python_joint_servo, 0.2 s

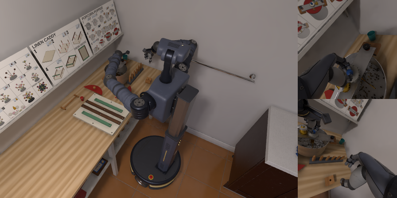R joints 113 78 -95 140 69 -95 85, 410 -316 1123, 0 1 -100, 89 -46 0, 45, tips 15 17 124, 24 77 125, 6 77 125, -10 40 66, -21 39 59. L joints 84 -10 -85 51 55 -62 49, 661 -161 1019, 2 -3 -100, -95 31 -3, 13, tips 16 -32 124, 25 -62 126, 6 -60 125, -10 -43 55, -22 -42 51. Torso joints 741. Base. Camera -334 761 2090, 36 -56 -75, -79 -60 7
right.servo_j([1.969, 1.370, -1.666, 2.441, 1.203, -1.663, 1.490])
right.gripper.move(0.045)
right.move_thumb(0.015, 0.017, 0.124)
right.move_index(0.024, 0.077, 0.125)
right.move_middle(0.006, 0.077, 0.125)
right.move_ring(-0.010, 0.040, 0.066)
right.move_little(-0.021, 0.039, 0.059)
left.servo_j([1.466, -0.168, -1.485, 0.885, 0.954, -1.089, 0.861])
left.gripper.move(0.013)
left.move_thumb(0.016, -0.032, 0.124)
left.move_index(0.025, -0.062, 0.126)
left.move_middle(0.006, -0.060, 0.125)
left.move_ring(-0.010, -0.043, 0.055)
left.move_little(-0.022, -0.042, 0.051)
torso.move(0.741)
base.move(0.000, 0.000, 0.000)

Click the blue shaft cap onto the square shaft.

right.move_index(0.024, 0.076, 0.125)
right.move_middle(0.006, 0.076, 0.125)
left.servo_j([1.466, -0.170, -1.484, 0.881, 0.954, -1.088, 0.858])
left.gripper.move(0.000)
left.move_thumb(0.018, -0.049, 0.118)
left.move_index(0.022, -0.052, 0.123)
left.move_middle(0.006, -0.053, 0.121)
left.move_little(-0.021, -0.041, 0.051)
